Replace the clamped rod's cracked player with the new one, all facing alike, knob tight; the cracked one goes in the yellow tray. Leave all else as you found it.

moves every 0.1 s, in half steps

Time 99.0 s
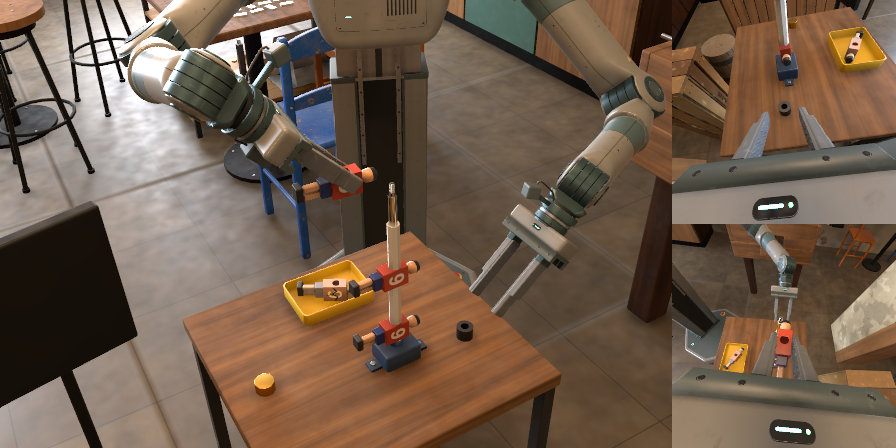C535 R499645481563572528541500409024e422619537 L552730504436569466453500588054e638684600

R593506560500488500500
R574510550501492499500
R548506532
R524502519
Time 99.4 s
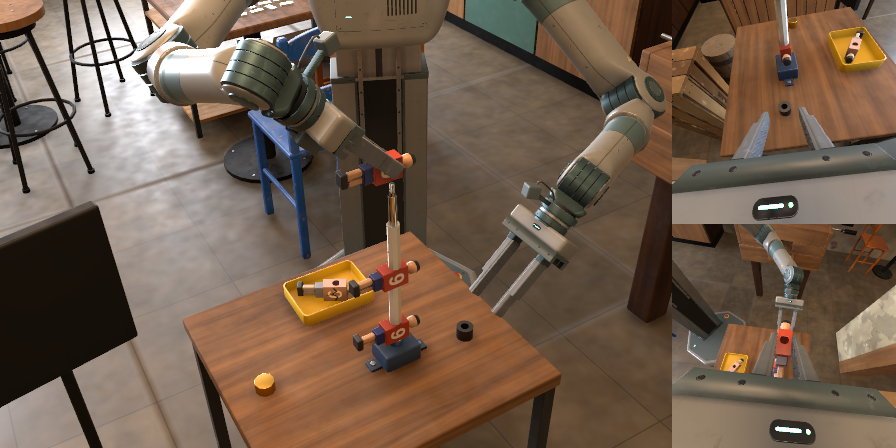C535 R512646489561572532546500411024e426622536 L552730504436569466453500588054e638684600

hold
hold
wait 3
R497498503 L499498501
R494498503 L496498501
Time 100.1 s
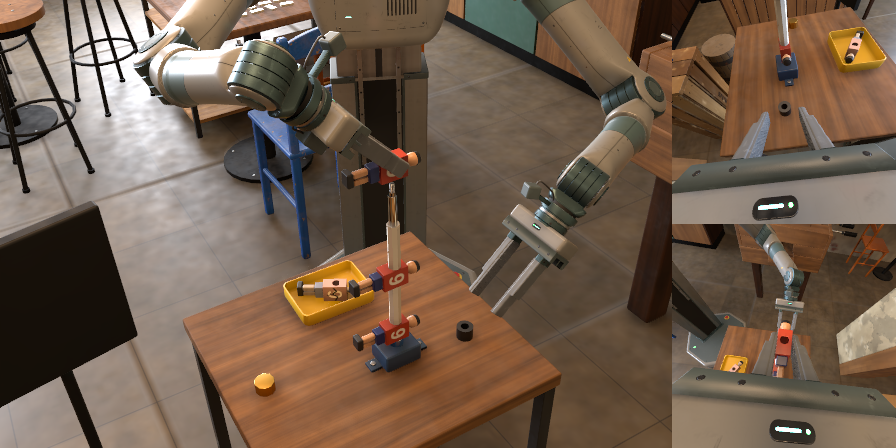C535 R514646490562572532546500411024e427622536 L552730504436569466453500588054e638684600

hold
hold
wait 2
R500512503499498501500 L492508497
R501526504 L480518491
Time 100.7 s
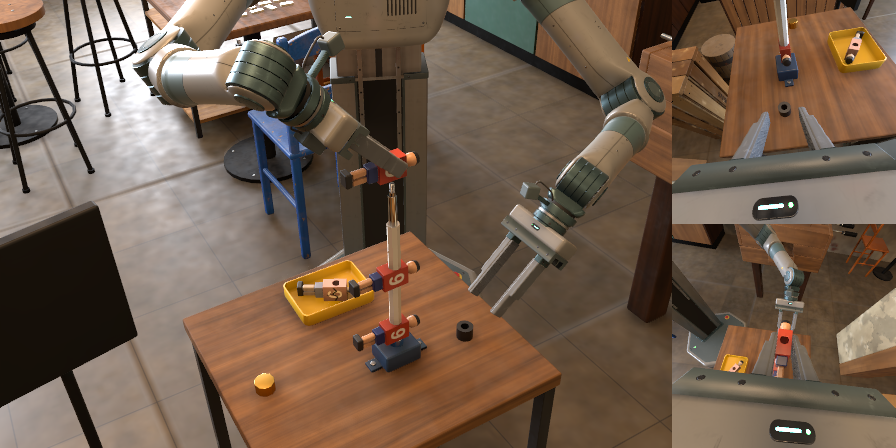C535 R513647490562572532547500411024e426622536 L551730503436569466453500588054e638684600

R501538504 L466532485
R499540504 L459540481
R497540503 L459542481
R497546503 L463538483
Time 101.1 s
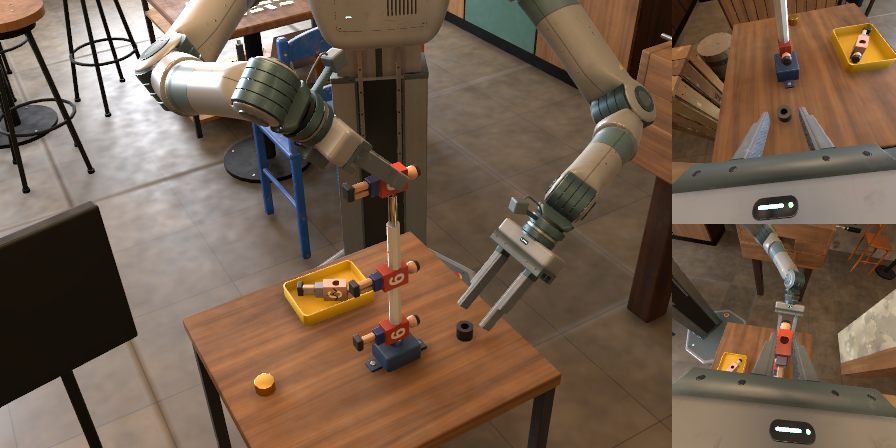C535 R513653490561572533547500412024e426626537 L546736501436569467454500589054e632687597

R497558503 L469530486
R499570501 L476522490
R497568503 L485514493
R499556504
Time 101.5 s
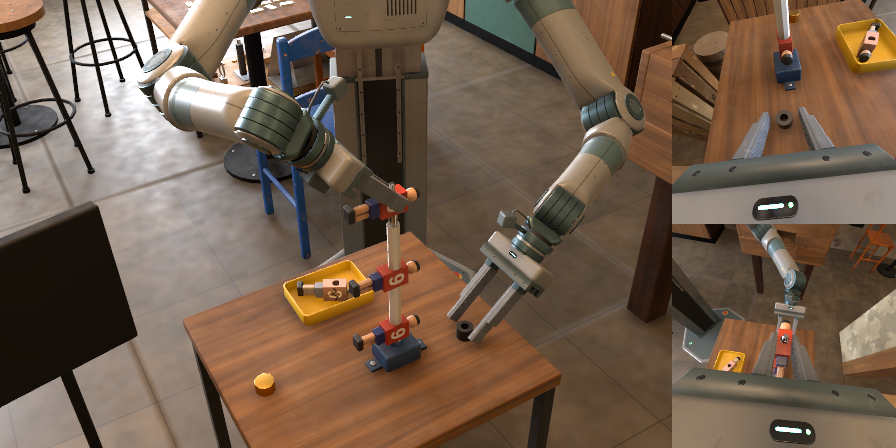C535 R513664490561572533547500412024e426631538 L541741498436569467454500589054e627689595

R499534504
hold
hold
hold
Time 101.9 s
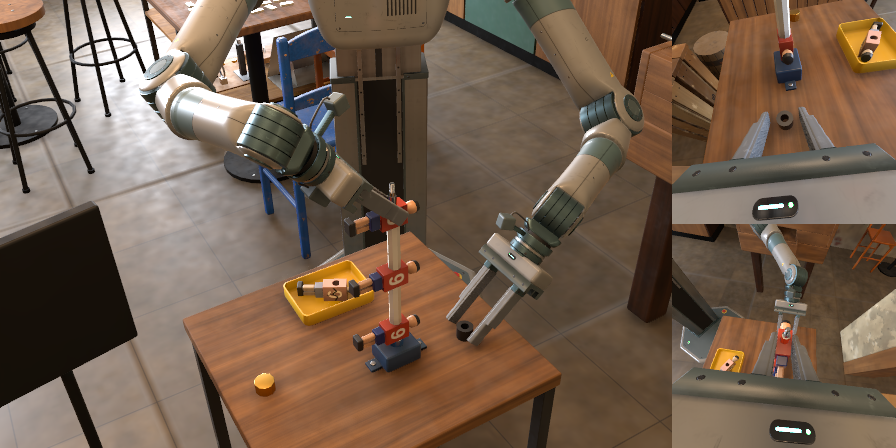C535 R513668490561572533547500412024e426634539 L541741498436569466453500588054e627690595

hold
R500498503500500500532 L497498503500500500460
L499498501500500500460
L500498503500500500466
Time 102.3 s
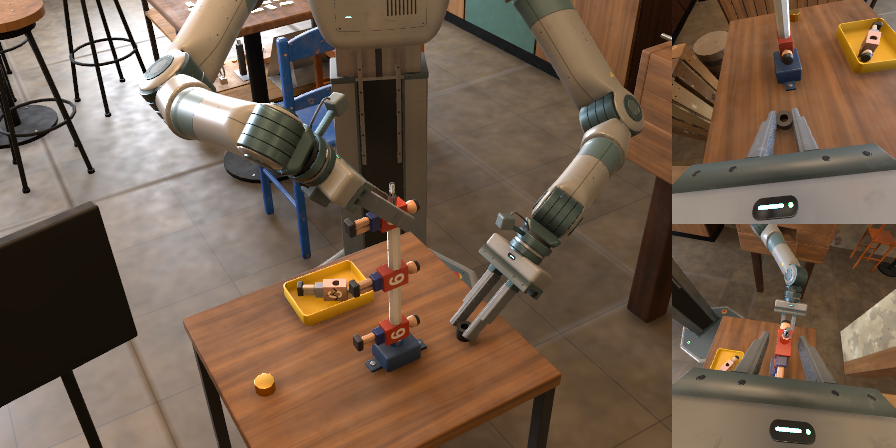C535 R513668490561572533547500412056e426634539 L541741498436569466453500588028e627690595

L500498503
R487496496 L500484503
R466492485499502504500 L499460501
R438486471497502506500 L500428500500498500500
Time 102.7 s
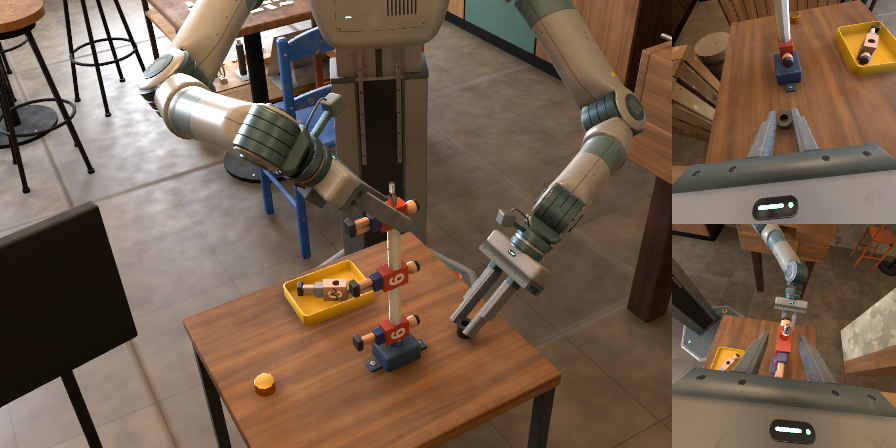C535 R511668488560573532547500412056e426633538 L541738498436569466453500588028e628689594

R413482457496504510500 L499398501500496500500e517478483
R393478448496504510500 L499378501e520474478
R385478442496504513500 L499366501500494500500
R382482442494506514500 L499362501500494500500
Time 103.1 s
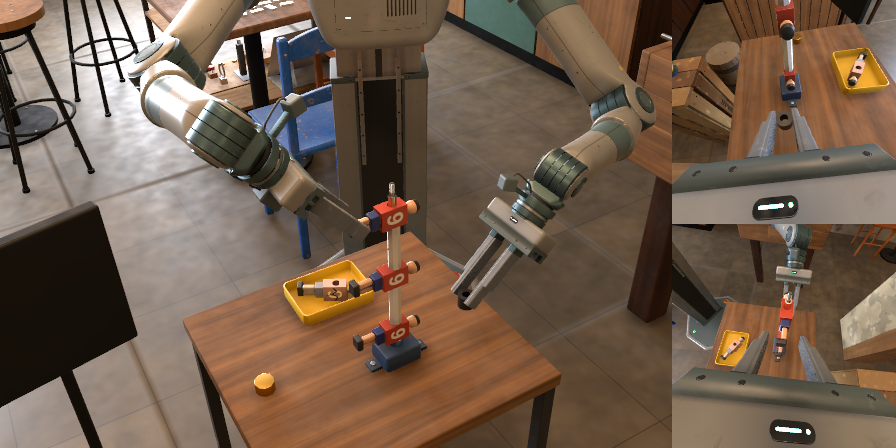C535 R494665480557577529545501411056e423627538 L541719498437569464451500587028e631685592

R387496448494506517500 L499362501500494500500
R396524459493508521500 L499362501500494500500
R410560471490508527500 L497362500500492500500
R422592484488510531500 L499362501500492500500
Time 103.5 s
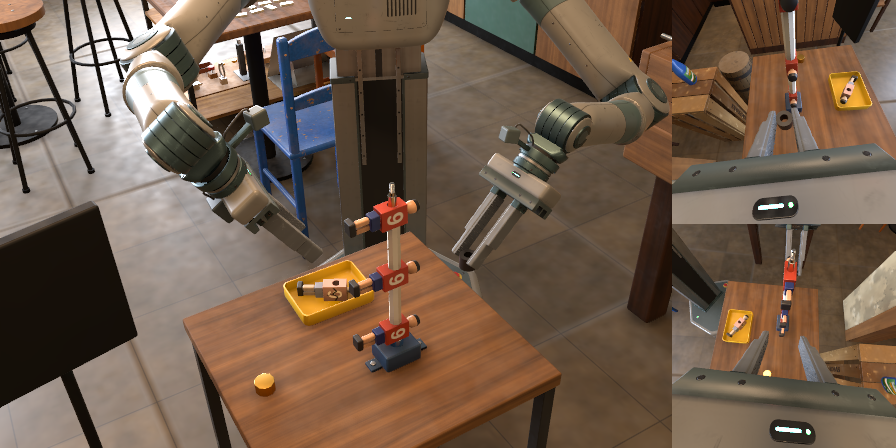C535 R478669472549584524541502409056e421622538 L541697498439569462447500585028e634678586

R435612494487510532500 L499362501500492500500
R446622499487510532500 L499362501500494500500
R453624504488510531500 L497362500500494500500
R455626505488510531500 L494362500500492500500
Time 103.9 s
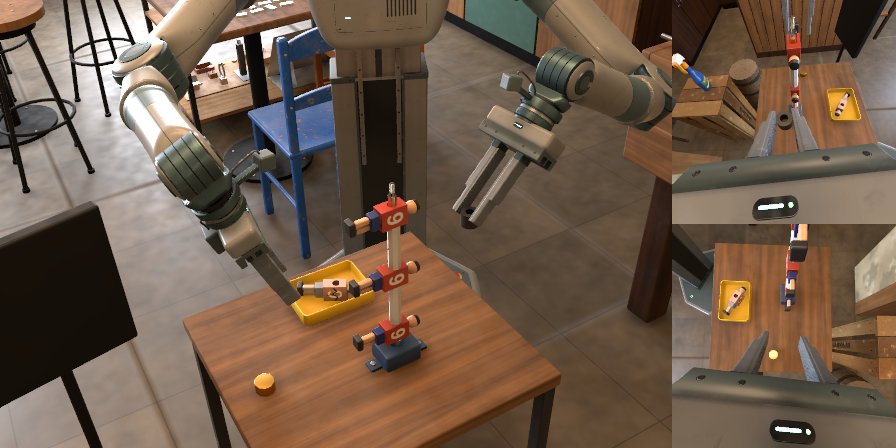C535 R469689472534593516535503406056e416628541 L541675498441569459444500583028e635670578

R458626505487512530500 L489364500500492500500
R456626507486512531500 L479366496500492500500
R456626507486512531500 L465370490500492500500
R458624505487510532500 L444386482500492500500
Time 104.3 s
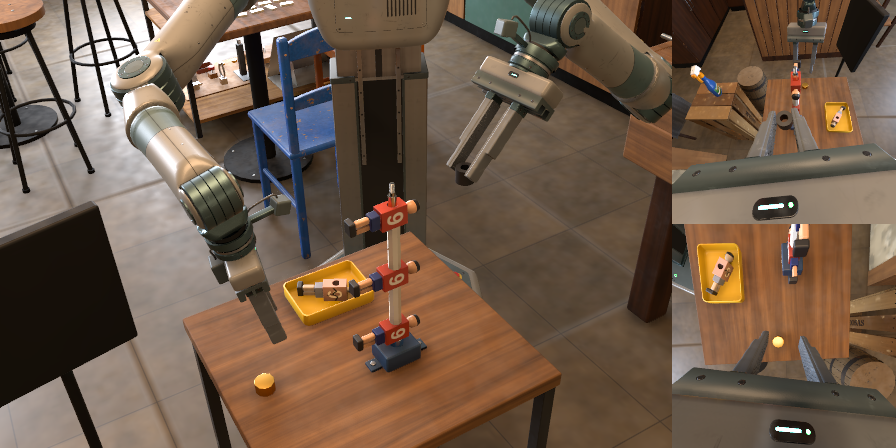C535 R462710472518598507529502404056e412636544 L537654496443570457440500580028e632659567

R458624505488510531500 L418410474500492500500e415454416
R462614504488510528500 L397444466499492501500
R466598505490508524500 L383476463
R476568504493506518500 L387496465
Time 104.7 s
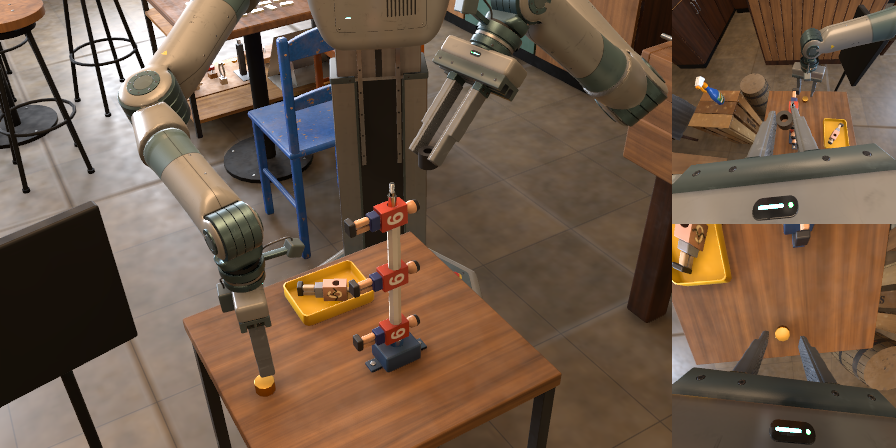C535 R456729473503600501523500403056e413643546 L521645491444570455437500578028e617653554

R487536504 L401508471497496500500
L431506478
L462504490
L486500497500500500500
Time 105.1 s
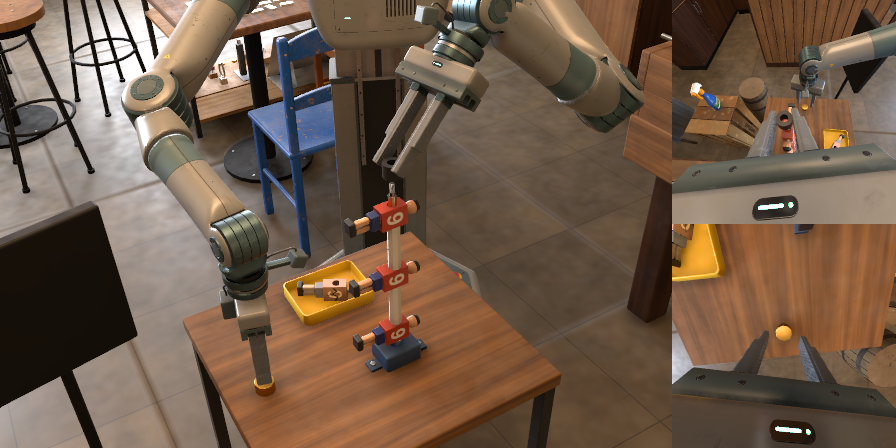C535 R454732473500600500522500403056e414645546 L510646487445569453436501576028e606652549

hold
hold
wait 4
R503498503 L503498503
hold
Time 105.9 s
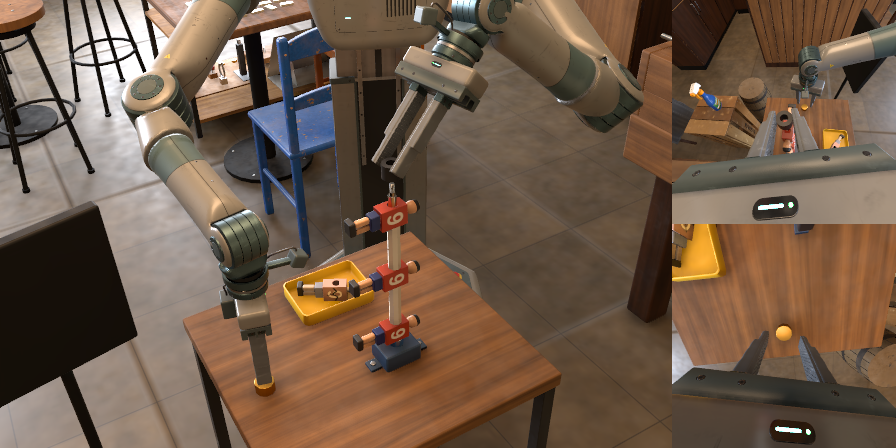C535 R455732473500600500522500403056e414645546 L509646487445569454436500577028e606652548

hold
R501508504 L503512503
R501520504 L503526503
R501534504 L503538503
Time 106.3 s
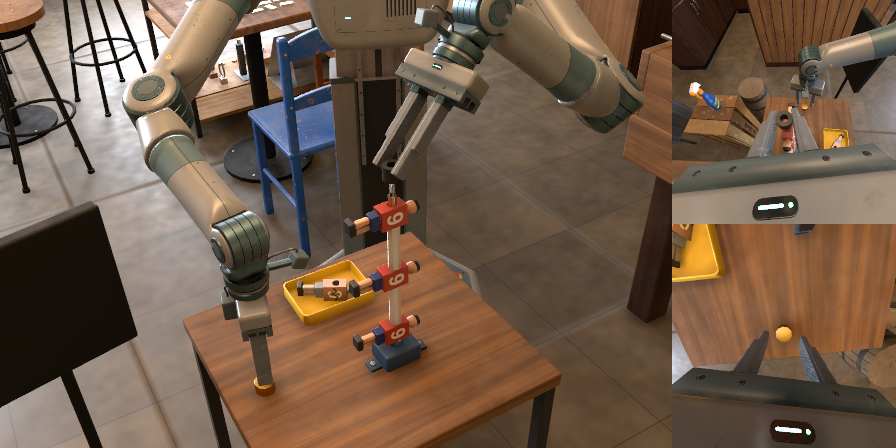C535 R455733473500600500522500403056e415645546 L510648487445569454436500577028e606653549

R501540501 L503542503
R501538501 L503540503
R500534503 L501540504
R501528504 L500540503
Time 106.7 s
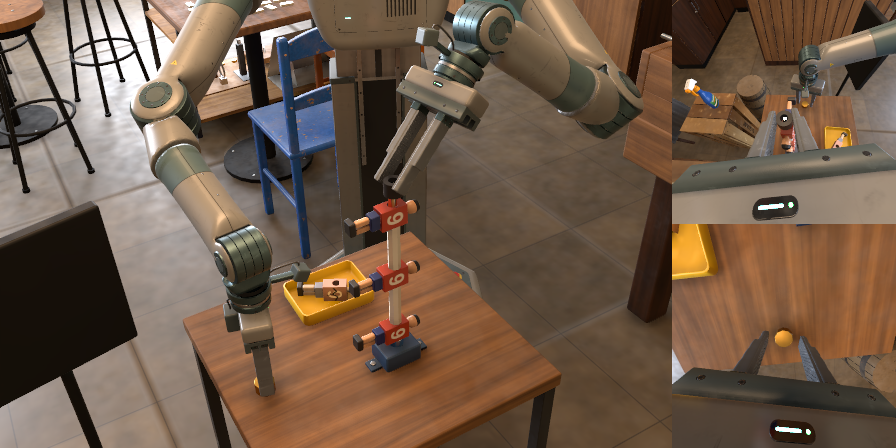C535 R455739473500600500522500403056e417648546 L510654487445569454436500577028e607658552

R500524503 L503540503
R501516501 L504534501
hold
hold
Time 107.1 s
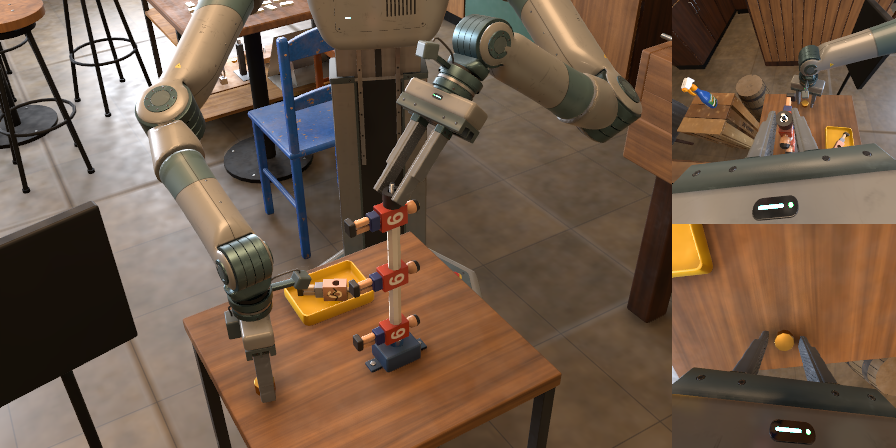C535 R455743473500600500522500403056e419650546 L510659487444568453436500577028e608661554

hold
R500498503499500499460 L503508503503500497532
R501498501500500500460
R501498501500500500460
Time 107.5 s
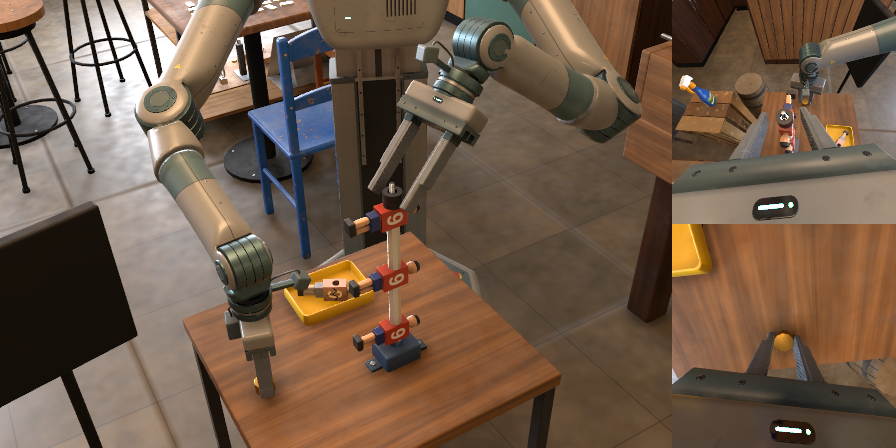C535 R455743473500600500522500403035e418650546 L510660487445570454436500577060e608661554

R501496501500500500490
R500492503500500500490 L503496506
R500470503500498500490 L518494519
R500440503500494500500 L538490533
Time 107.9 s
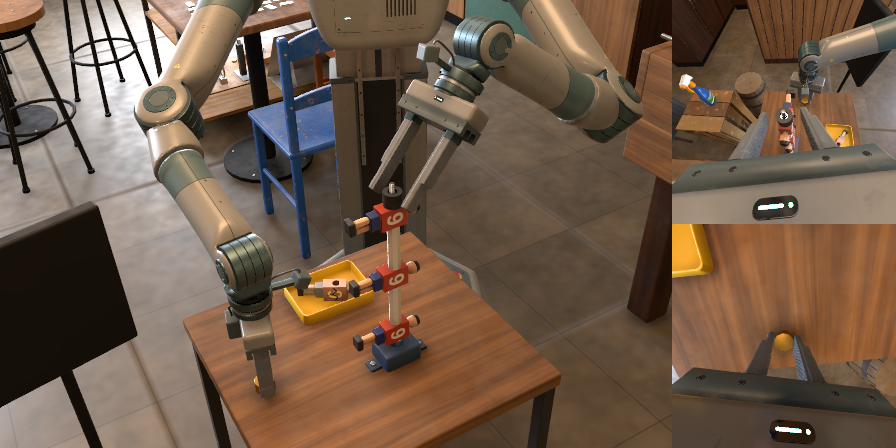C535 R455742473500600500523500403035e418650546 L511660488445570454436500577060e609661554

R503406503500482500500 L564486554
R506384506500470500500 L583484570
R510380507500458500500 L594484582
R508386506500454500500 L598484586500500500500
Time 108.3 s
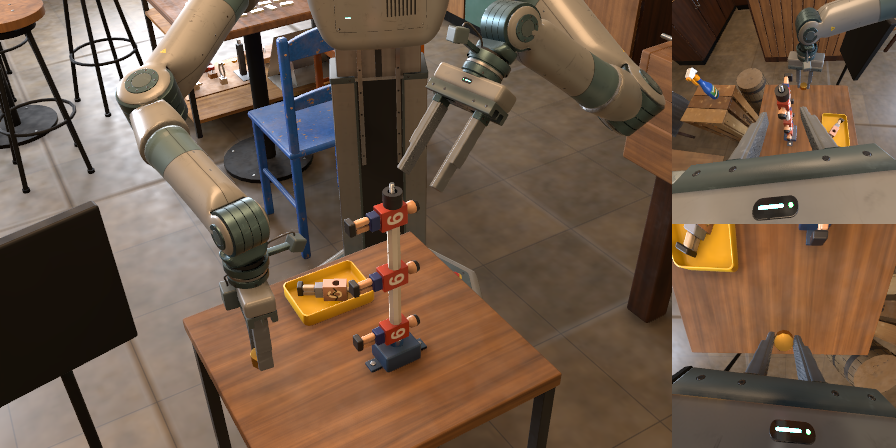C535 R456724473500600500539500408035e412642546 L524658499445569454436500577060e620661560

R510394504500450500500 L598484586e591502565
R508398503500450500500 L595484580
R510400504500450500500 L581486572
R510402504500450500500 L566490559
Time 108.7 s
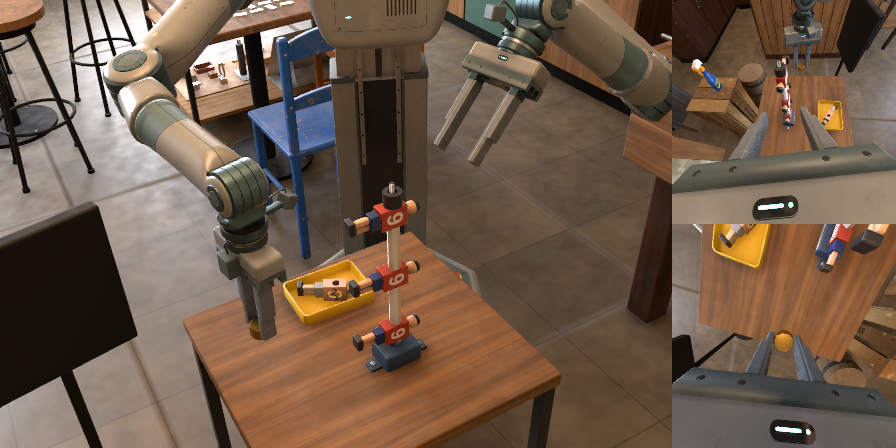C535 R457708474500600499563500422035e409633544 L539656511445569453436500577060e635661570

R508402506500450500500 L542494540
R507404504500450500500
R508404506500450500500
R507402504501450501500
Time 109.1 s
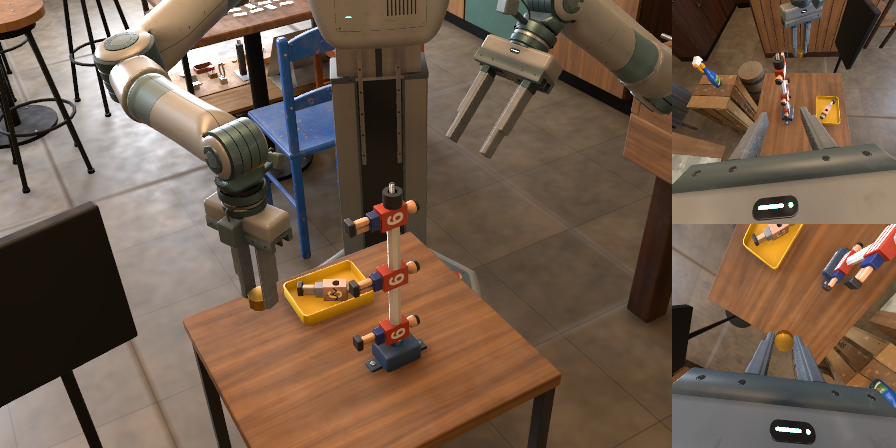C535 R459693474500600499582500443035e408625544 L543655514445570454436500577060e640660575

R508402506501450501500
R510402504500450500500
R510402504500450500500
R511402506500450500500
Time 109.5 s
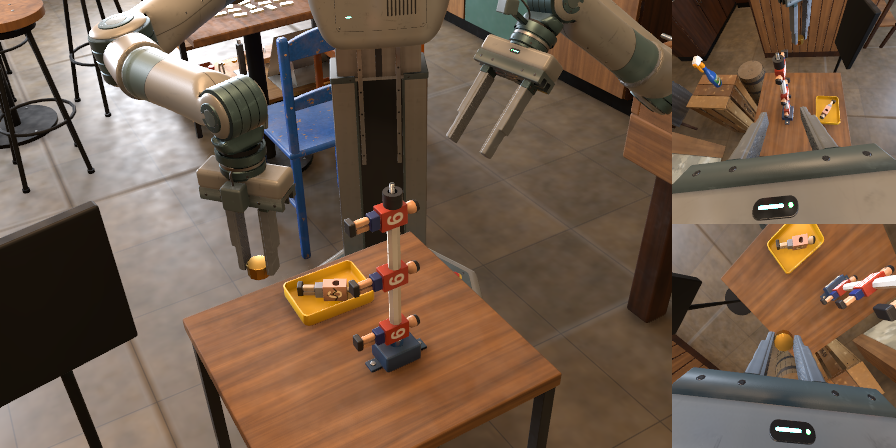C535 R460677474500600499595500468035e408617543 L543655514445570454436500577060e640660575

R511404506500450500500
R514406509500450500500
R518410507500450500500
R523412509501450501500
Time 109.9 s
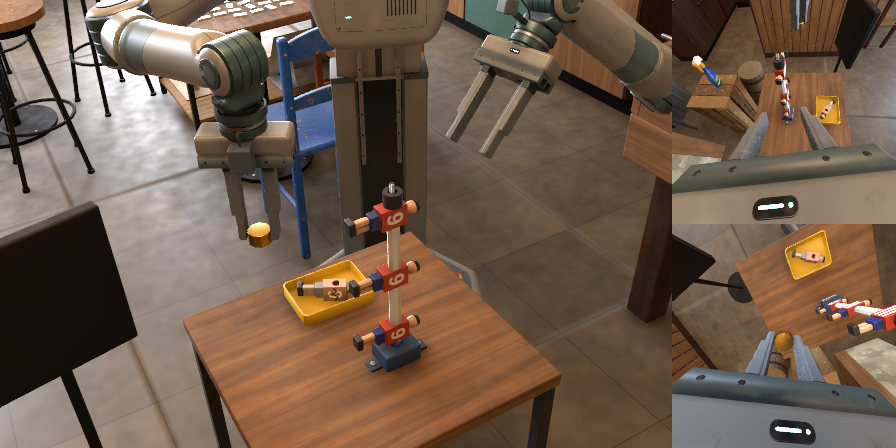C535 R463663475500600499600500496035e409609542 L543655514445570454436500577060e640660575

R530414510500450500500
R537420515500450500500
R548426517500450500500
R559436520500450500500e544446488
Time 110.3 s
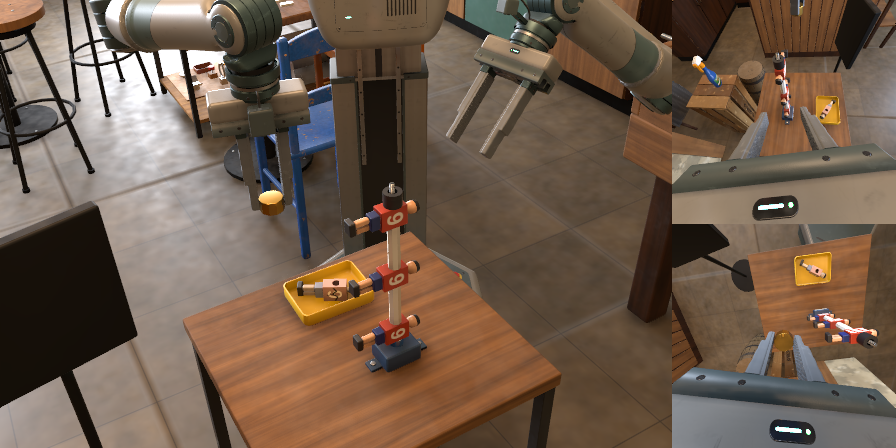C535 R469650477500600500597500524035e413602540 L543655514445570454436500577060e640660575

R582452526500452500500e551454486
R604470532500454500500e564466482
R621488538500458500500
R631502540500460500500
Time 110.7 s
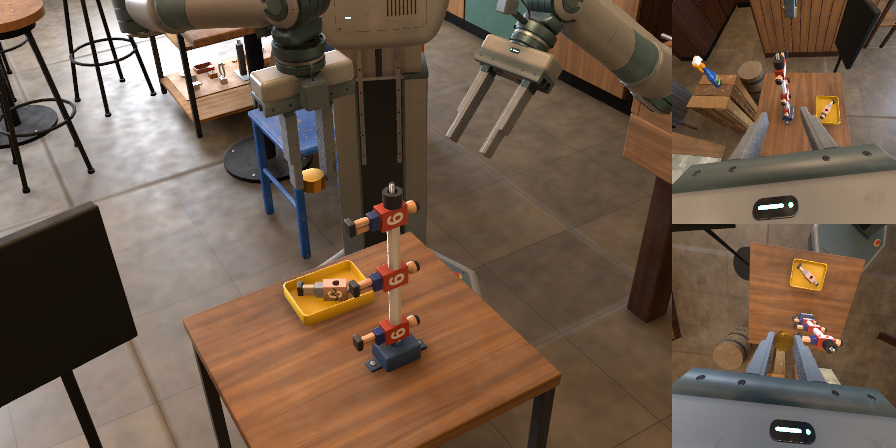C535 R485646481500600500588500548035e422595538 L543655514445570454436500577060e640660574

R635508541500462500500
R632510541500464500500
R617508537500468500500
R592506531500474497500
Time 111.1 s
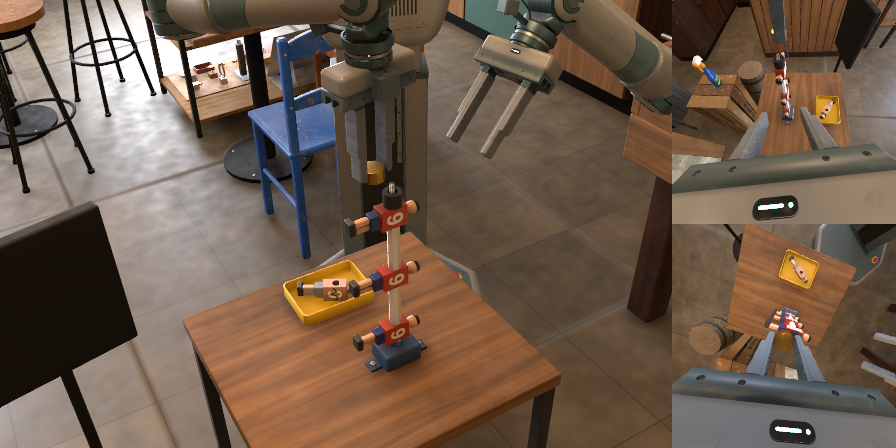C535 R506648487499600500577501564035e436596535 L543655514445570454436500577060e640660574

R556504520500484497500
R525500512
hold
hold
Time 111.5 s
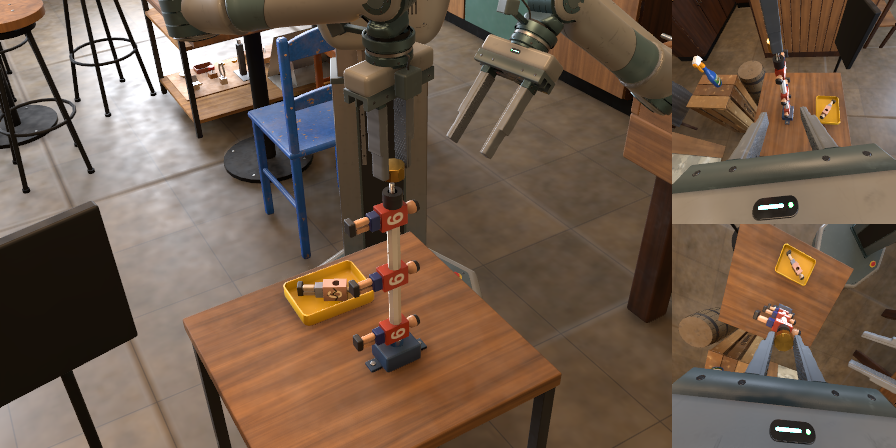C535 R512648489500600500573500568035e440596534 L543655514445570454436500577060e640660574

hold
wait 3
L496498501
hold
R497498503
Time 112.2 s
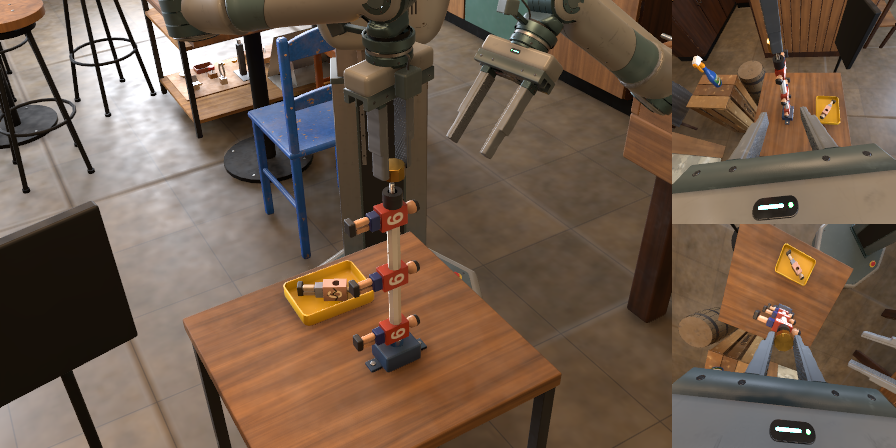C535 R512648489500600500573500568035e440596534 L543655514445570454436500577060e640660574

hold
hold
R494510503
R493524504
R493534504
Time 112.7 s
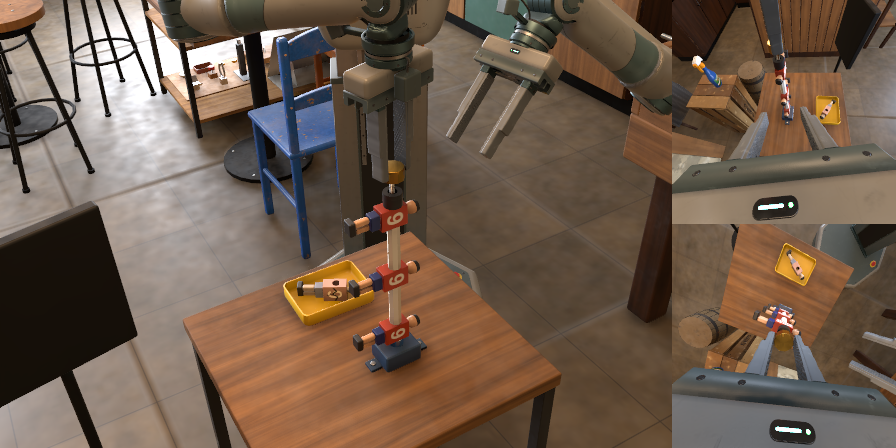C535 R511650489500600500573500568035e440597534 L543655514445570454436500577060e640660574

R496532504500504500500
R497522503500528500500
R497510503500558500500
R497502503500594500500
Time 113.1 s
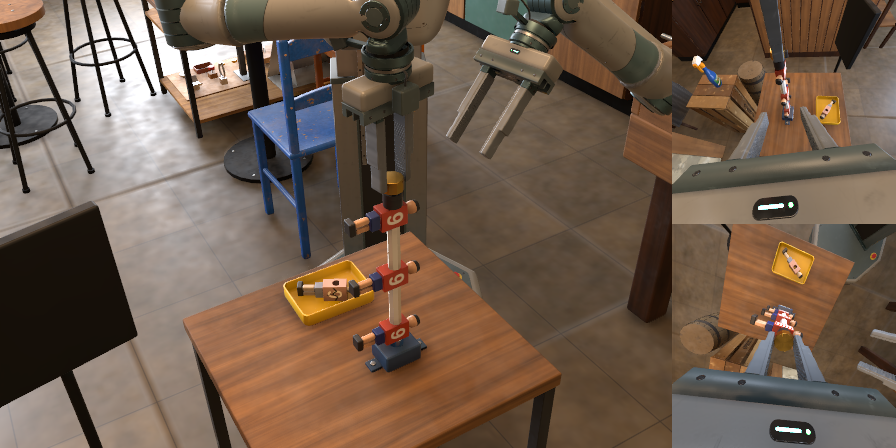C535 R511654489500600500581500559035e439599534 L543655514445570454436500577060e640660574

R496502501500620500500
R496504501500634500500
R496504501500640500500
R494504500500642500500
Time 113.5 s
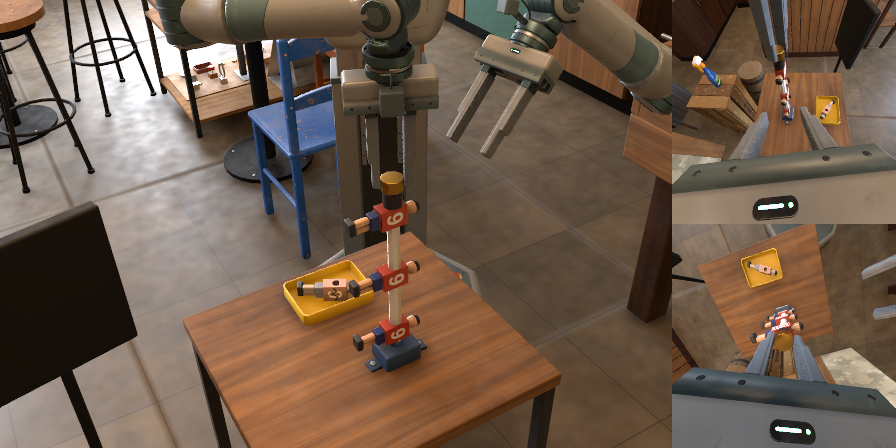C535 R511654489500600500600500494035e439599534 L543655514445570454436500577060e640660574

R494504500500644500500
R493504501500644500500
R493504501500644500500
R491504503500642500500
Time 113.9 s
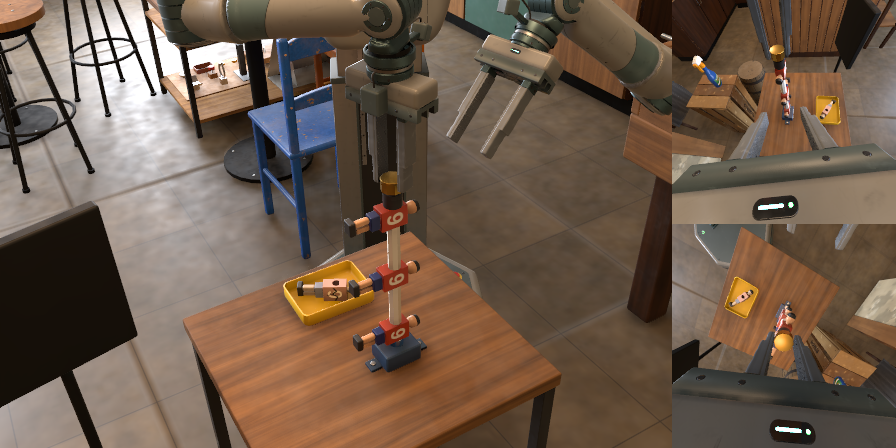C535 R512654489500600500566500425035e439598534 L543655514445570454436500577060e640660574

R491504503500642500500
R491504503500644500500
R490504504500644500500
R490504504500644500500
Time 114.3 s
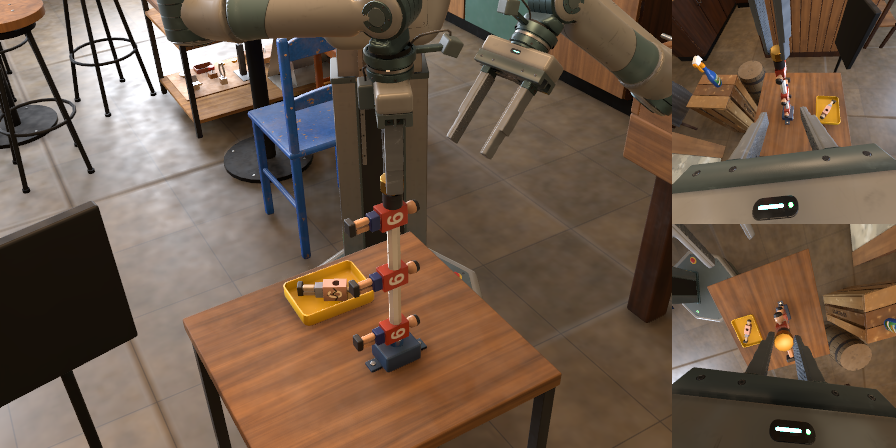C535 R512654489500600500493500400035e439598534 L543655514445570454436500577060e640660574

R490504504500644500500
R489504506501644501500e501490501
R490504507501642501500e501492501
R490504507501642501500
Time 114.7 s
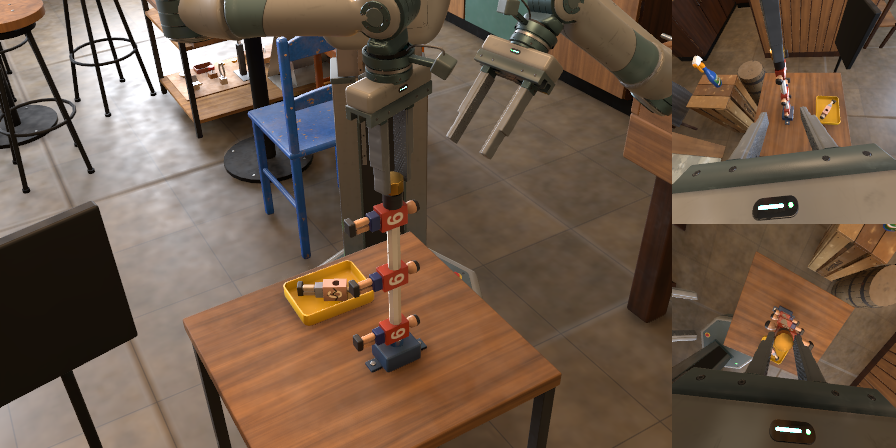C535 R512654488501600499424500435035e439596534 L543655514445570454436500577060e640660574

R491504508501642501500
R491504508503644500500
R491504508503644500500
R493504510503644500500
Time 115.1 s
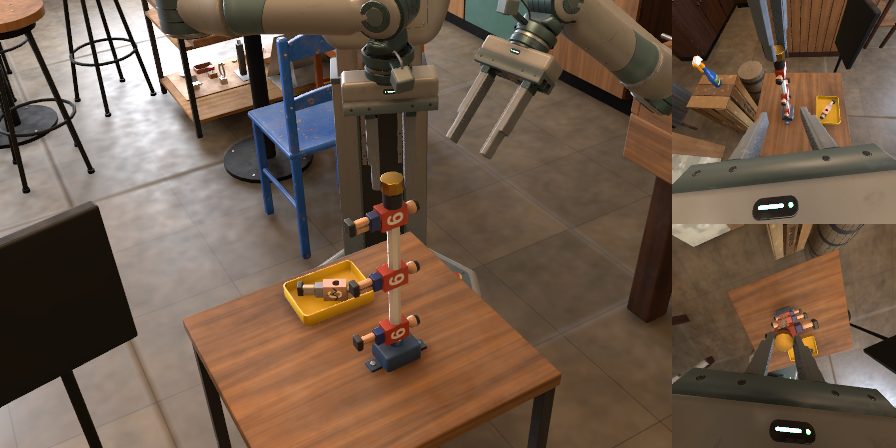C535 R511654488501600499400501508035e438595534 L543655514445570454436500577060e640660574

R494504508503642500500
R494504508503642500500
R494504508503642500500
R494504508503644500500
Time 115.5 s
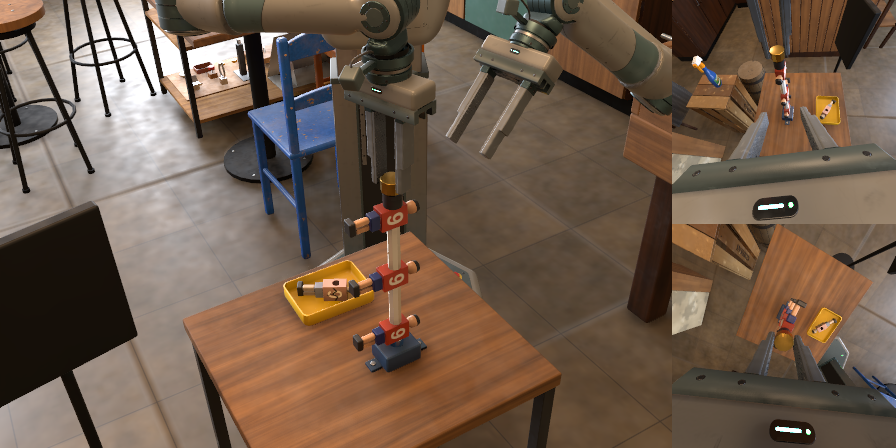C535 R511654488500600499435501576035e439594534 L543655514445570454436500577060e640660574

R496504507503640500500
R496504507501628499500
R496504507501608499500
R497504506500572500500
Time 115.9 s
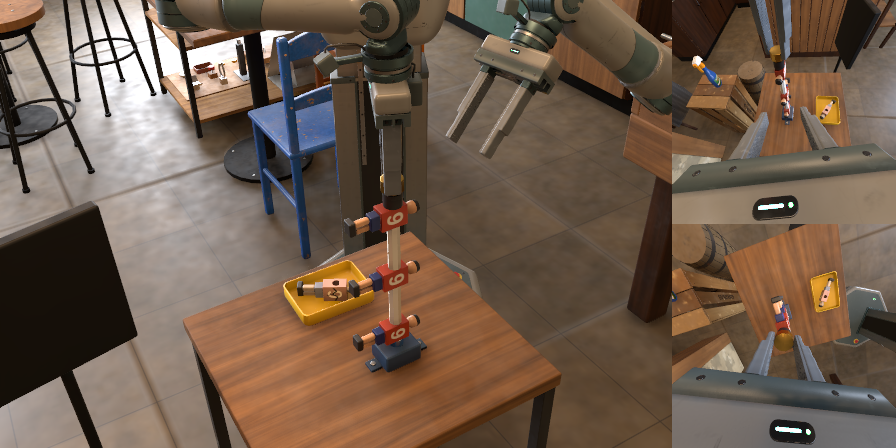C535 R511654489500600499502501600035e438593535 L543655514445570454436500577060e640660574

R497504506501538501500
hold
hold
hold
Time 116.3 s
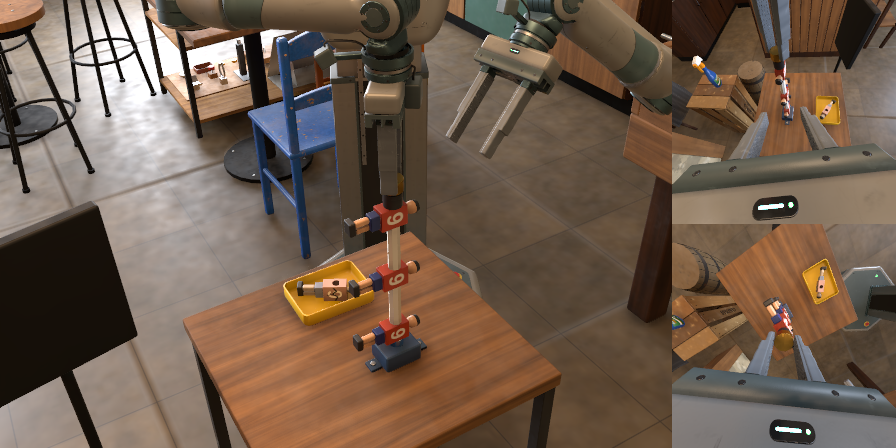C535 R511654489500600499519501598035e439592535 L543655514445570454436500577060e640660574

R497504506501472501513
R497504506501440501500
R497500503500404500500
R497496503500380500500
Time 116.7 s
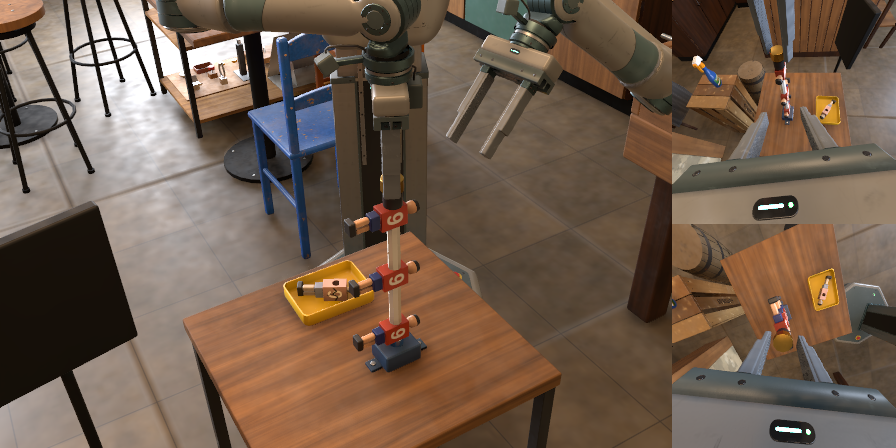C535 R511655489500600500493500600048e439593534 L543655514445570454436500577060e640660574

R497496503500366500500
R497498503500358500500
R497498503500358500500
R497498503500356500500
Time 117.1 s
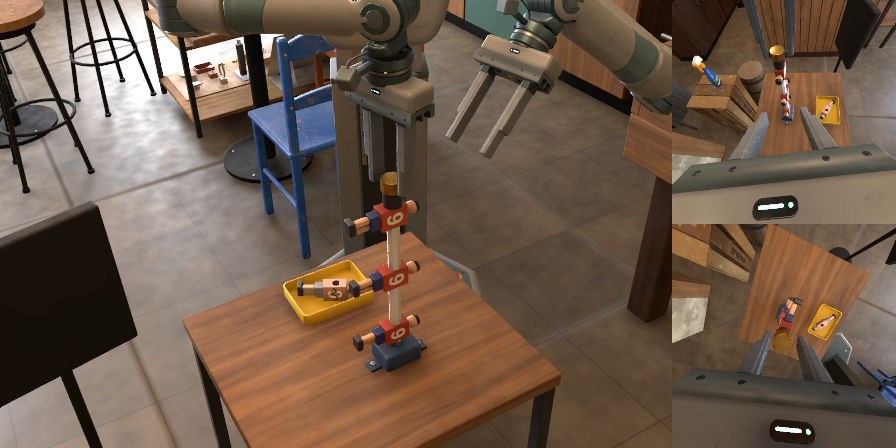C535 R511655489500600500426500568048e439595534 L543655514445570454436500577060e640660574

R497498503500358500500
R497498503500356500500
R499498501500358500500
R500498503500356500500
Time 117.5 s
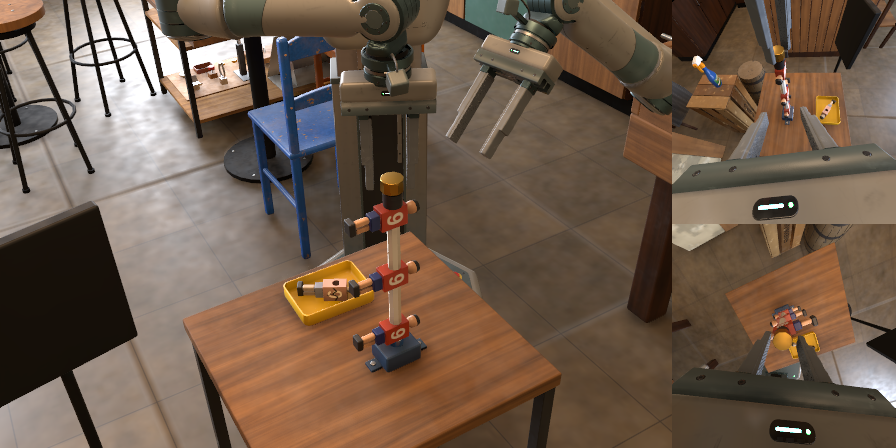C535 R511655489500600500400500494048e439596534 L543655514445570454436500577060e640660574

R500498503500356500500
R497498503500356500500
R497496503500358500500
R497496503500358500500
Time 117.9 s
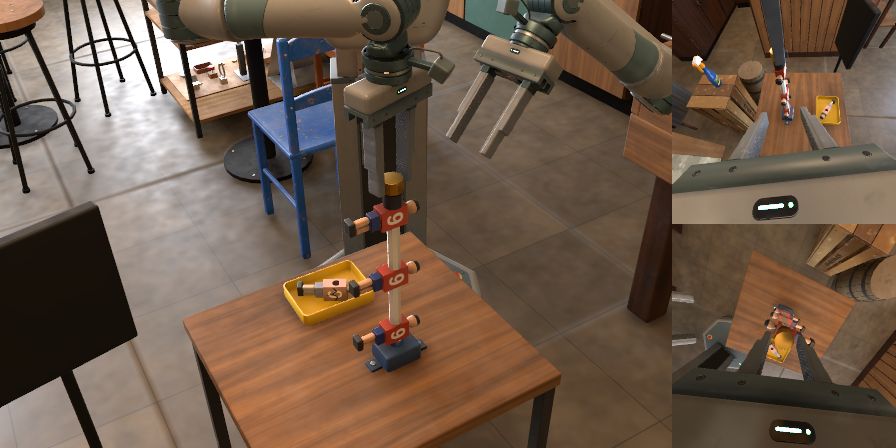C535 R511655489500600500434500424048e439597534 L543655514445570454436500577060e640660574

R497496503500358500500
R497498503500356500500
R497498503500356500500
R497498503500356500500
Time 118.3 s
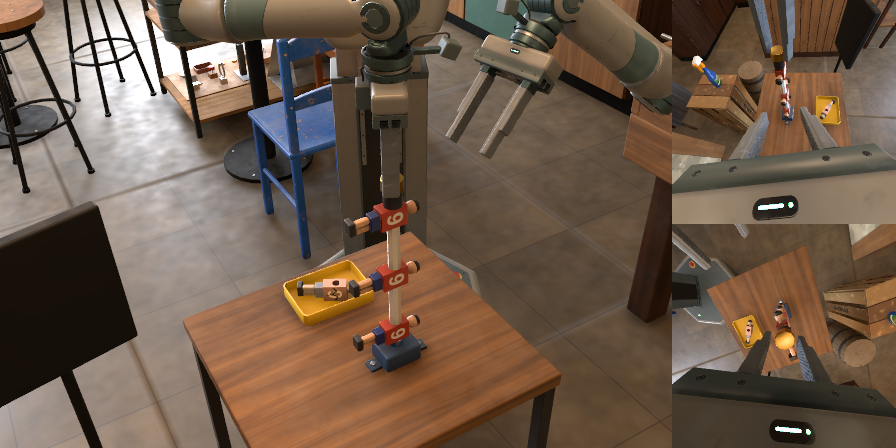C535 R511654489500600500508500400048e439598534 L543655514445570454436500577060e640660574

R499498501500358500500
R500498503500358500500
R500498503500358500500
R499498504500356500500
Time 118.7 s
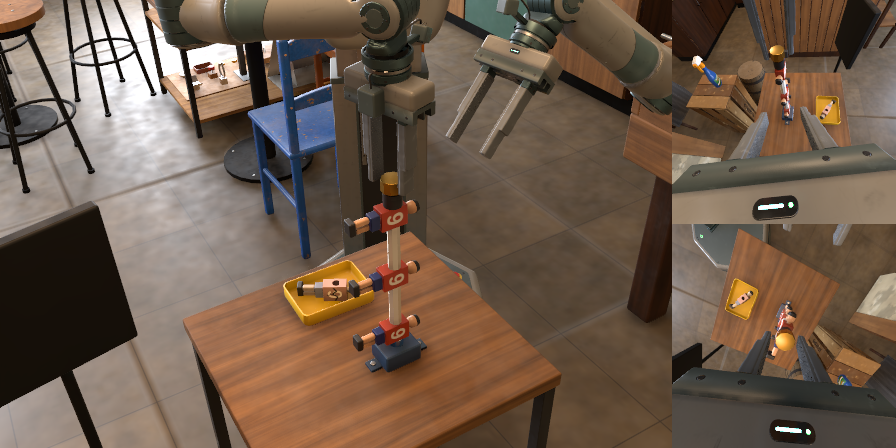C535 R511654489500600500577500436048e439599534 L543655514445570454436500577060e640660574

R497498503500356500500
R497498503500358500500
R496498501500372500500
R497496503500392500500
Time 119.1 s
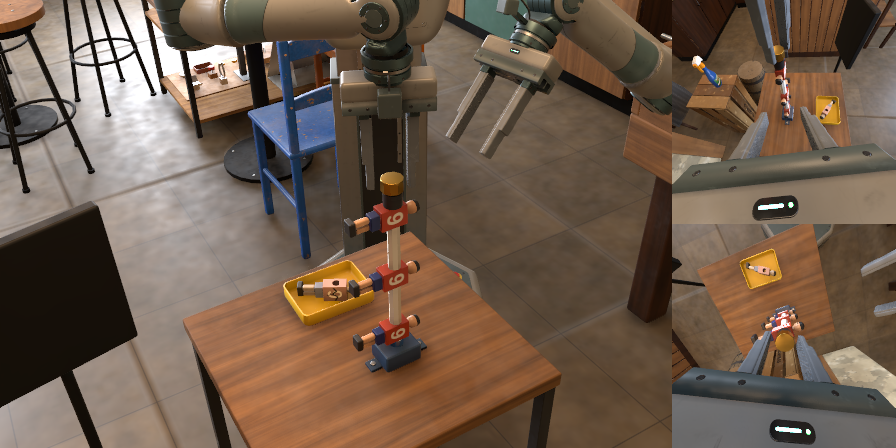C535 R511654489500600500600500509048e439600534 L543655514445570454436500577060e640660574

R497496503499430501500
R497496503499462501500
hold
hold
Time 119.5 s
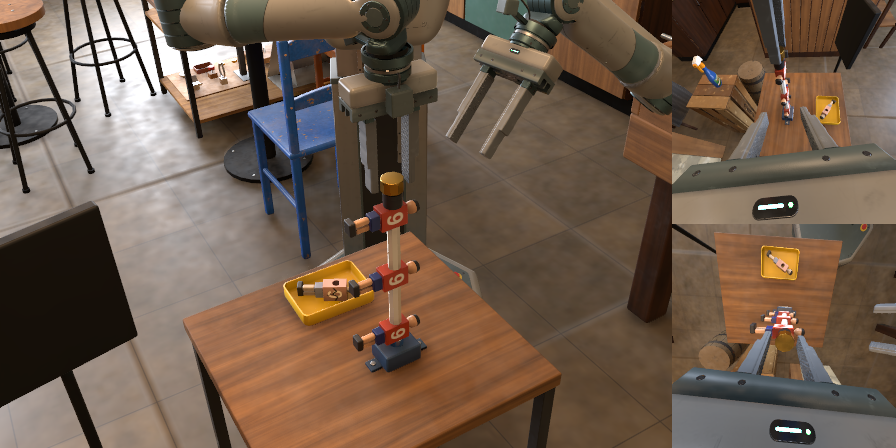C535 R511654489500600500592500540048e439600534 L543655514445570454436500577060e640660574

hold
hold
R499500501500530500460
R500500503500562500460
R500498503500598500460
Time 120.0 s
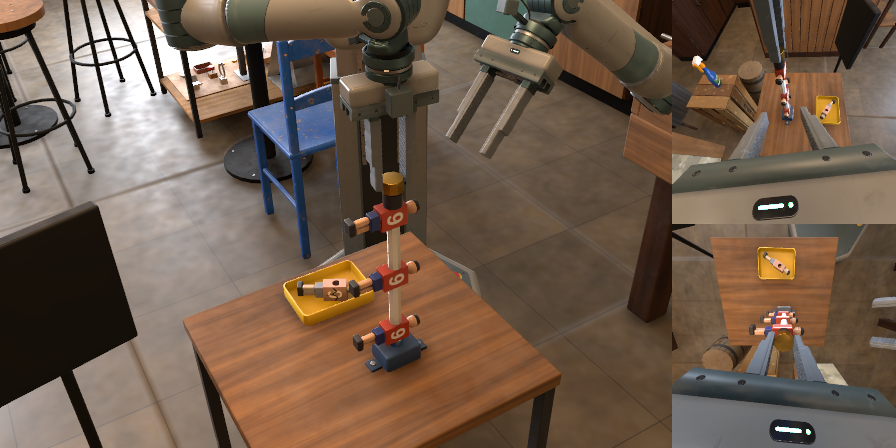C535 R511654489500600500596500529035e439600534 L543655514445570454436500577060e640660574

R496498501500622500490
R496498501500634500490
R494498500500642500490 L497498503
R494498500500644500500
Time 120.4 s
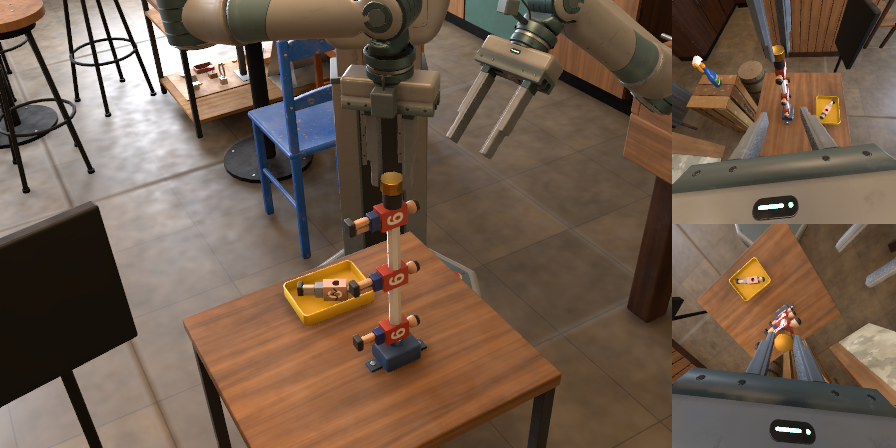C535 R512654489500600500592500460035e440599534 L543655514445570454436500577060e640660574

R493498501500644500500
R493498501500644500500e503492500
R493498501500644500500
R491498503499644501500
